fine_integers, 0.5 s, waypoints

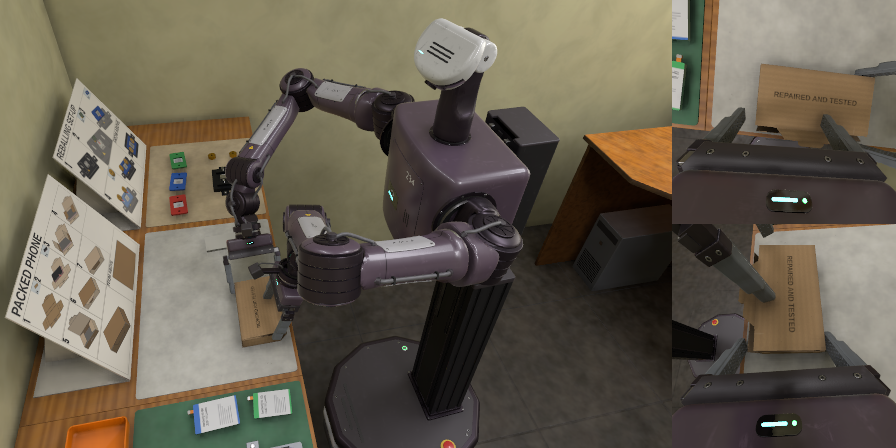R 443 -110 24, -1 64 -76, 100 2 0, 110. L 422 13 51, 34 0 -94, 0 -100 0, 110. Base. Camera 520 741 1006, -23 -70 -67, -96 27 5
44267,-11007,2378,-17909,-18357,-6578,10987,42203,1348,5099,-30901,42,-5481,11000,0,0,0

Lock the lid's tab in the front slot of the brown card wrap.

44183,-10042,2417,-18200,-18147,-6684,10970,42196,1381,5083,-30899,36,-5485,11000,-8,9,1
